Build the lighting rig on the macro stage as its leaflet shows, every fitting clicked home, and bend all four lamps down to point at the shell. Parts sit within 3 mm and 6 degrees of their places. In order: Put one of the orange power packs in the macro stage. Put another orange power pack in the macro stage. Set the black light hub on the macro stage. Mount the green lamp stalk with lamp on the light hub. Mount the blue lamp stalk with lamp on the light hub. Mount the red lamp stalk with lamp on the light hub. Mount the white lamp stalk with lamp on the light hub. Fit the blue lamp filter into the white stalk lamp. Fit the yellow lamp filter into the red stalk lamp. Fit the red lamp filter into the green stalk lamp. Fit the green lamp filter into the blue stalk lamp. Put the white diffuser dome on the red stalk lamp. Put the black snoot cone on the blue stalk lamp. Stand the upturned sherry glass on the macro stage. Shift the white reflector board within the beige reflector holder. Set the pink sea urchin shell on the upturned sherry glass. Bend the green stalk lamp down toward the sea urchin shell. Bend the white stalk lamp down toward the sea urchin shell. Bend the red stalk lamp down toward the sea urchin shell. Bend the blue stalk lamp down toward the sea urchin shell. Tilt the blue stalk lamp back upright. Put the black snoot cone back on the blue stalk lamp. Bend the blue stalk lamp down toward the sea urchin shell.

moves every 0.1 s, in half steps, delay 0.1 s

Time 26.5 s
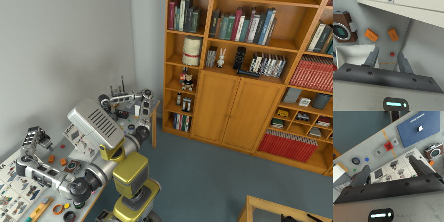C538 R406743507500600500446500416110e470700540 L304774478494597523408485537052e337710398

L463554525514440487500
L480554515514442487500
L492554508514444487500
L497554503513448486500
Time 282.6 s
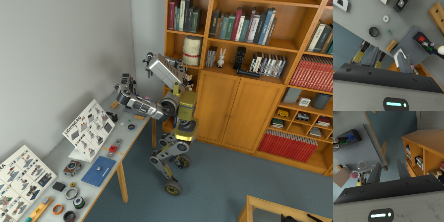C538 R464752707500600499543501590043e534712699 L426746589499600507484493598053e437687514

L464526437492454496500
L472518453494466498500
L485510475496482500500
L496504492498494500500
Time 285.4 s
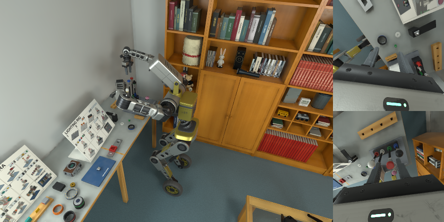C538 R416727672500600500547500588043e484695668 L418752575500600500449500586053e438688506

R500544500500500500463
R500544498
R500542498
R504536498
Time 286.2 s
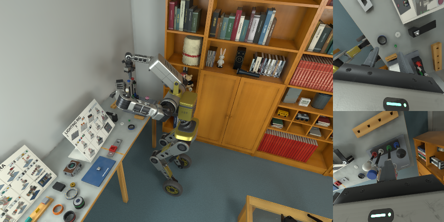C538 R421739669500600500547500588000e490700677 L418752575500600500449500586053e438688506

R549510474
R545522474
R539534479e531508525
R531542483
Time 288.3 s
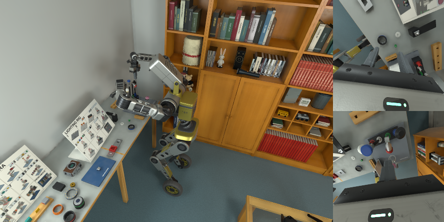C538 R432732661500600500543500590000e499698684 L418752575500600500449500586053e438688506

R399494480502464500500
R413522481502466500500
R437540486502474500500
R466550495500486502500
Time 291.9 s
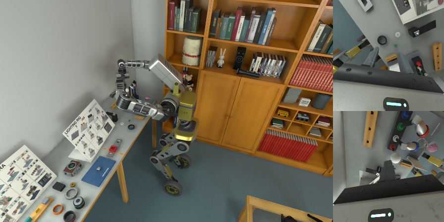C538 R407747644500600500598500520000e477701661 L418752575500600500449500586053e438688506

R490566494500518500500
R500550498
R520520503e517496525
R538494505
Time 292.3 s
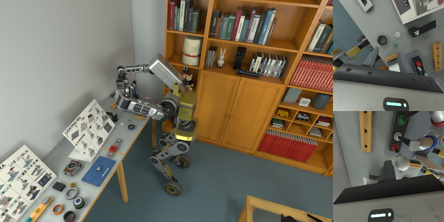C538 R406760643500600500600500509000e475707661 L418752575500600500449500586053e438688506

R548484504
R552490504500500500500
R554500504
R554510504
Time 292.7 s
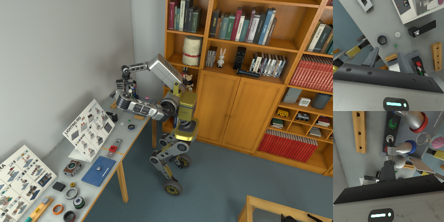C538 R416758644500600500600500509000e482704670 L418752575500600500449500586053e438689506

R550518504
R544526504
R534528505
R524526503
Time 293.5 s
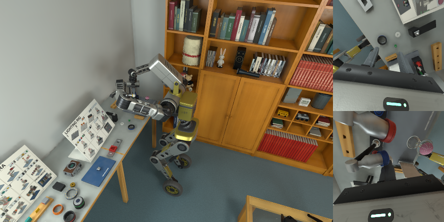C538 R430766645500600500600500509000e492706681 L418752575500600500449500586053e438689506

R504510502
hold
hold
hold
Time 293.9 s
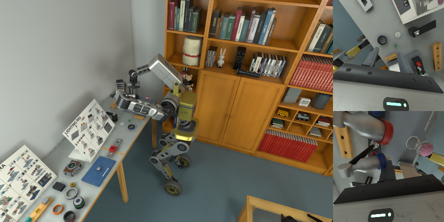C538 R431768646500600500600500509000e493707682 L418752575500600500449500586053e438688506

R500476500
R500448500
R500420498
R500402500500502500500
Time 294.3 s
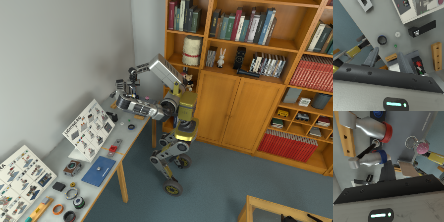C538 R431761646500600500600500509000e493705682 L418752575500600500449500586053e438688506

R496392506500506500500
R493396520500512500500
R480422551500528500500
R469452579500544500500
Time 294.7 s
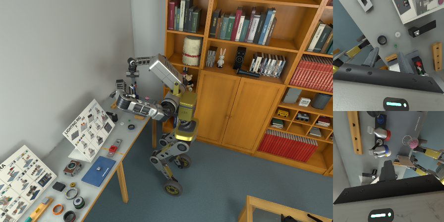C538 R429739649500600500600500502000e494696679 L418752575500600500449500586053e438688506

R464480599500556500500
R466496607500562500500
R474504607502564500500
R480512601502562500500
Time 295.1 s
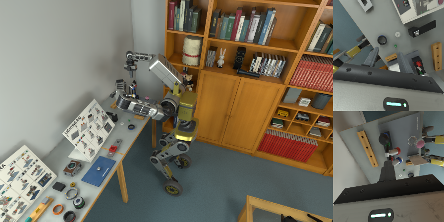C538 R422735670500600499592500461000e493695677 L418752575500600500449500586053e438688506

R485542581502550500500
R490574558500536500500
R495592532500520500500
R498588512e509530520
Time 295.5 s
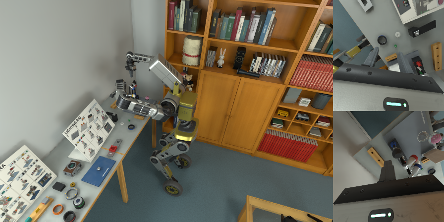C538 R420746685500600499574499433000e490700677 L418752575500600500449500586053e438688506

R500574498
R504556496
R514524487
R527494475
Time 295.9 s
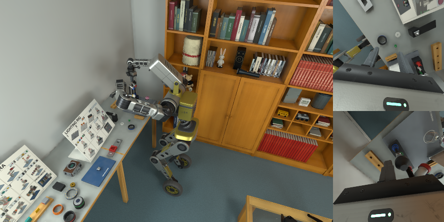C538 R420760685500600500574499432000e492706681 L418752575500600500449500586053e438688506

R537484467
R539490465
R539500463
R539508463
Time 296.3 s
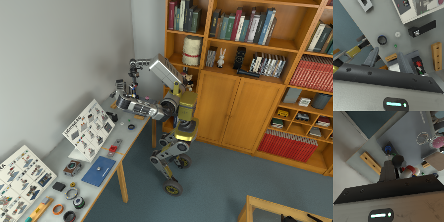C538 R428758678500600500574500432000e499704686 L418752575500600500449500586053e438688506

R539518465
R535526471
R525528477
R517526483
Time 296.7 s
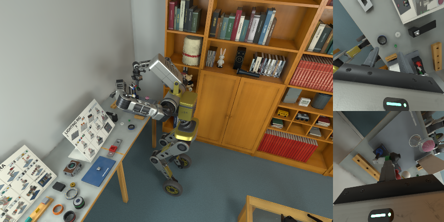C538 R435762671500600500574500432000e505705689 L418752575500600500449500586053e438688506

R512522488
R510518494
R508516494
R506516496
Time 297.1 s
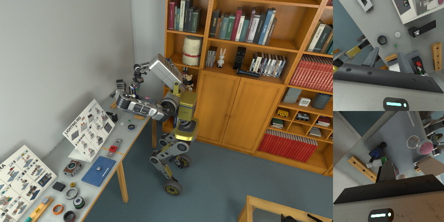C538 R438766669500600500574500432000e506706691 L418752575500600500449500586053e438688506

hold
hold
R500500500
hold
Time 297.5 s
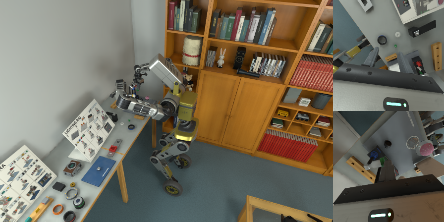C538 R438768668500600500574500433000e507707691 L418752575500600500449500586053e438688506

hold
hold
hold
R500480500
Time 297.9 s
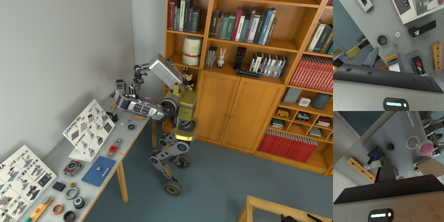C538 R438768668500600500574500432000e507707691 L418752575500600500449500586053e438688506

R500456500
R500432498
R500422498e502464490
R500416500
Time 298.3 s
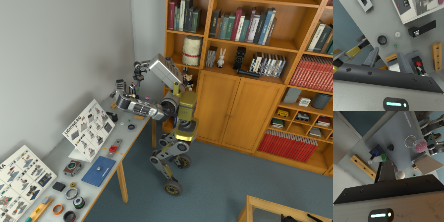C538 R438758668500600500574500433000e507704690 L418752575500600500449500586053e438688506

R500418500
R500434500
R500452500
R500476500
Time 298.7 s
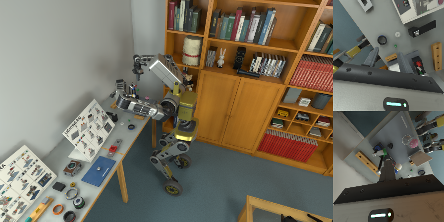C538 R438742668500600500574500432000e507697688 L418752575500600500449500586053e438688506

R500492500
hold
hold
R519496517500500500540
R541490537500500500540
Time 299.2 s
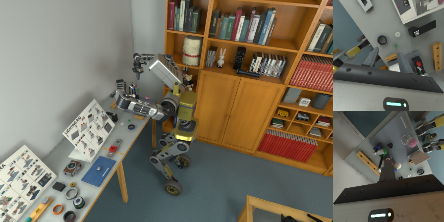C538 R439740668500600500574500433000e507696687 L418752575500600500449500586053e438688506

R560482554500500500540
R568480558500500500540
R560484550500500500540
R545488538
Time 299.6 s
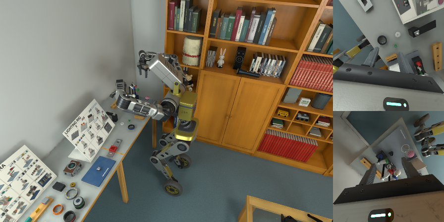C538 R451736680500600500574500432081e519698693 L418752575500600500449500586053e438688506

R525494521
R508498508
hold
hold
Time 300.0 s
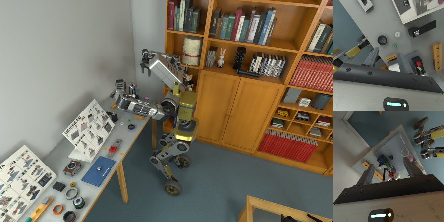C538 R456735683500600500574500433080e525699695 L418752575500600500449500586053e438688506

R480490509494490506460
R461480517488480512460
R445474524483474519470
R435468526481468525500
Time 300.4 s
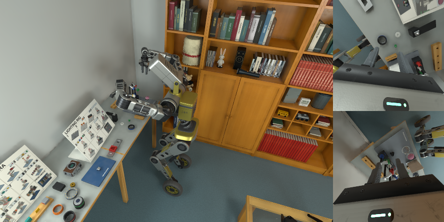C538 R450732686494600494580501440040e523699694 L418752575500600500449500586053e438688506

R431464531481466527500
R433464530483466529500
R437470528485468531500
R441474526485468533500
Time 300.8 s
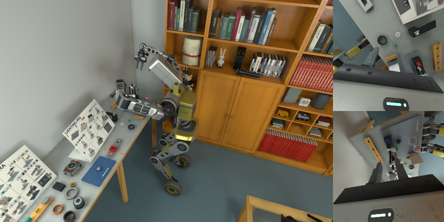C538 R436725692479595476591511461036e515699692 L418752575500600500449500586053e438688506

R445480526487468532500
R453488524489468534500
R463498519489470536500
R473506515489472536500
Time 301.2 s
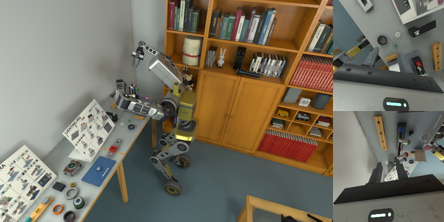C538 R425721697464585461593531481036e505701688 L418752575500600500449500586053e438688506

R482518513491474538500
R492532508493474538500
R508550502493476540500
R522564495493478540500
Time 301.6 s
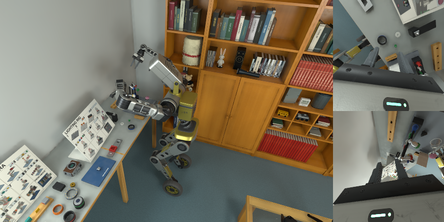C538 R422726699452570447584555496036e506708691 L418752575500600500449500586053e438688506

R538578491493480540500e591564539
R548586486495482538500
R553592484497484538500
R553592484497484538500
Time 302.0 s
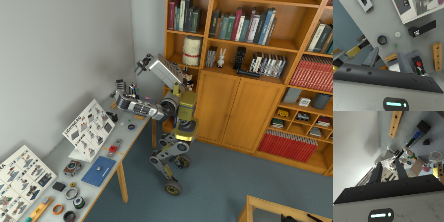C538 R430743697442552437564576504036e524721699 L418752575500600500449500586053e438688506

R553592484497486538500
R551592484497488538500
R547586482499488540500
R539576481500490542500
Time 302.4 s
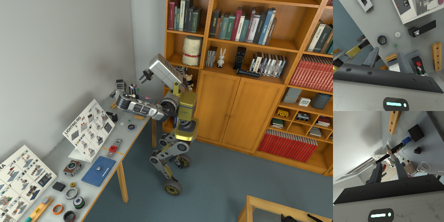C538 R442763694436534431540591508036e539731700 L418752575500600500449500586053e438688506

R515548475500492544500
R491522468500494546500
R475502465502494546500
R471496465502496542500
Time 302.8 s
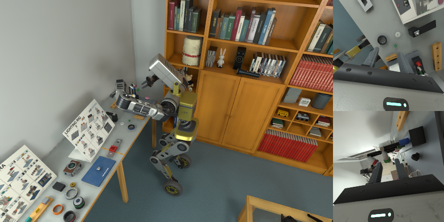C538 R443772688432511427507599509036e541738699 L418752575500600500449500586053e438688506

R467496463499498528500
R469498465498500512500
R481498479
R494500492
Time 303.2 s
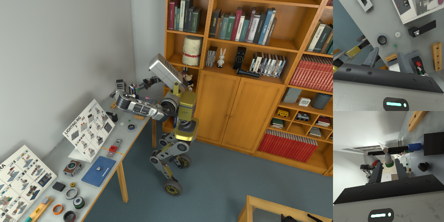C538 R437771681432500426490599509036e537743697 L418752575500600500449500586053e438688506

hold
R500500500
R498500498
R487498486
R475498473e486500499
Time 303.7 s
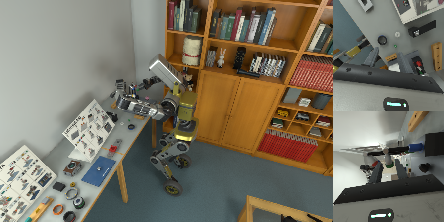C538 R436771680432500427490599509036e536744697 L418752575500600500449500586053e438688506

R471498467e480500499
R471498469
R481492481496500494500
R494484490490500488500
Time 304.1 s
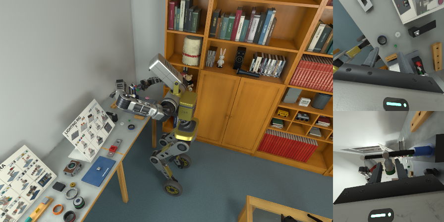C538 R430770673432500426491599508036e533744697 L418752575500600500449500586053e438688506

R498484498479500477500
R498486502469500467500
R496484504463500461500
R496486504460500457500
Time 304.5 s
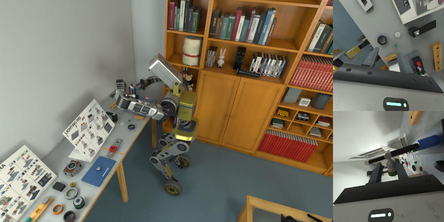C538 R429767673432500426510599491036e532742697 L418752575500600500449500586053e438688506

R494486506460500457500
R492488506460500455500
R492488508460500455500
R492490508460500457500
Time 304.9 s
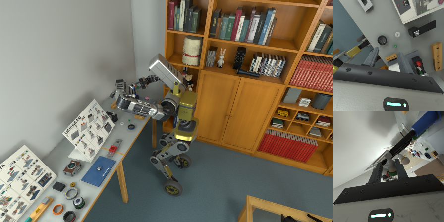C538 R428765674432500426540584463036e531740698 L418752575500600500449500586053e438688506

R490492508460500457500
R490494508460500455500
R488496510460500455500
R488496510460500457500
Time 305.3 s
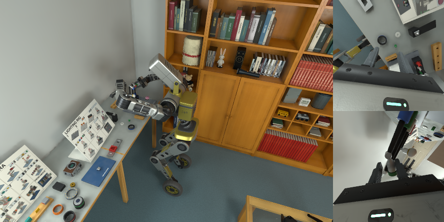C538 R426763676433500426563553443036e529739698 L418752575500600500449500586053e438688506

R488498510460502457500
R488500510460502457500e482488501
R490500508467500463500e486492499
R492500506475500473500e490496498
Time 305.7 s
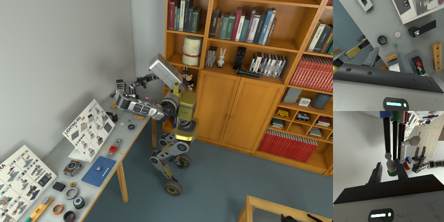C538 R424763678432500426573513433036e526737698 L418752575500600500449500586053e438688506

R496502504487500486500
R498502502496500496500
hold
hold
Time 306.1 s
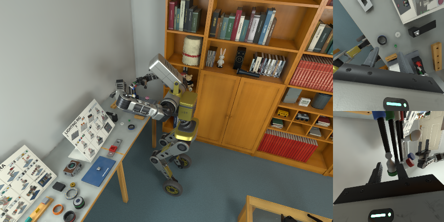C538 R423763679432500426574500432036e524737697 L418752575500600500449500586053e438688506

R519500513504500502511
R535502525508500504500
R537504525522498513500
R526506513539496525500
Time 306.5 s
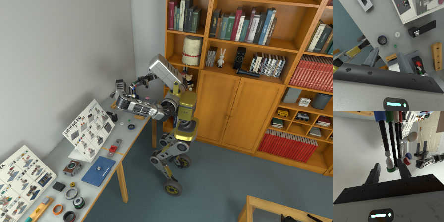C538 R428763682432502426574505433047e527736698 L418752575500600500449500586053e438688506

R520506507547496530500
R518506503551494530500
R514506503551492530500
R512508502551490530500
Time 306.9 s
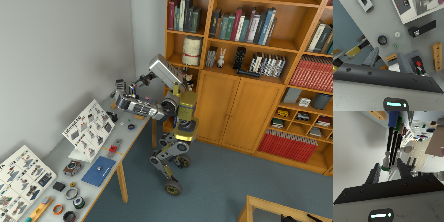C538 R432764683434513426571543444047e532734699 L418752575500600500449500586053e438688506

R514508501549488530500
R514508501549486530500
R514508501549484530500
R514508501549482528500
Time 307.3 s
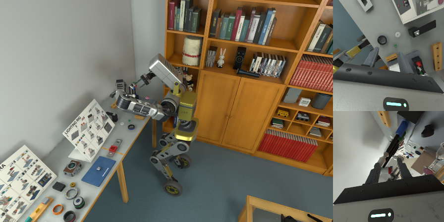C538 R435766684436526427561574473047e535733700 L418752575500600500449500586053e438688506

R514506503547480528500
R514506503547478528500
R514508501547478528500
R514506501547476528500
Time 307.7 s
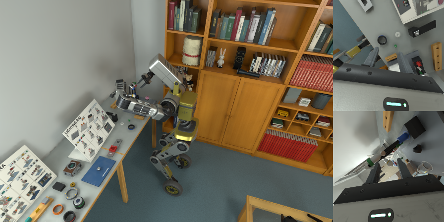C538 R438768684440538430544589511047e537731700 L418752575500600500449500586053e438688506

R514506501545474528500
R514508501545472526500
R514508503543470526500
R514506503543468526500
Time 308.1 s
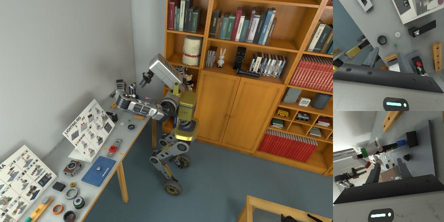C538 R441769685445550433520586548047e539730700 L418752575500600500449500586053e438688506

R514506503543468526500
R514508501543466524500
R514508501541464525500e500488502
R514506501539464523500
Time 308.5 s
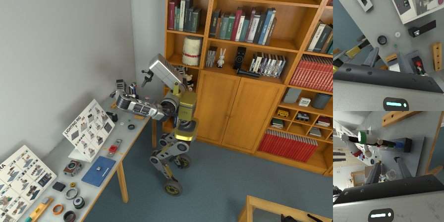C538 R444771685450560438489567573047e540729700 L418752575500600500449500586053e438688506

R514506501539462523500
R514508501539460521500
R512508502537460521500
R512508502537458521500
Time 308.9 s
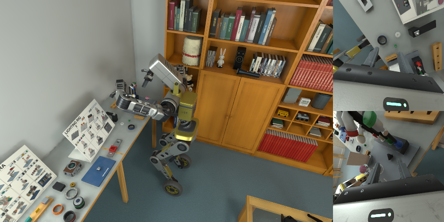C538 R447772686457570443458540581047e541727700 L418752575500600500449500586053e438688506

R514510501537456519500
R514510499535456519500
R512508500533454517500
R510510500533452517500
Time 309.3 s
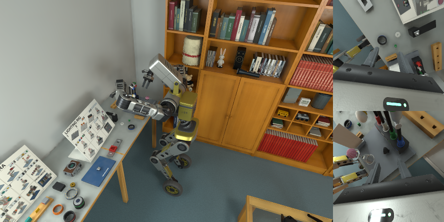C538 R450774686463578450429511569047e541727700 L418752575500600500449500586053e438688506

R510510498531452515500
R510512498530452513500
R508514496530450513500
R506516494528448513500
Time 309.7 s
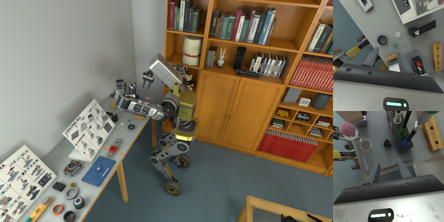C538 R452777686471586457409489539047e540727700 L418752575500600500449500586053e438688506

R506518490526448511500
R501520486524450509500
R491526478520458507500
R483532473514468503500
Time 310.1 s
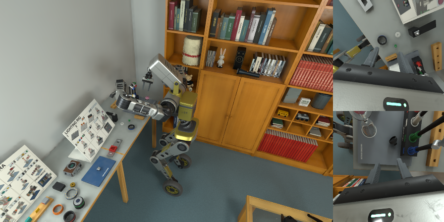C538 R453781683479591465403477500047e537728700 L418752575500600500449500586053e438688506

R479536467512474504500e464504497
R477540465512476504500
R473538465510478504500
R475538465506482502500
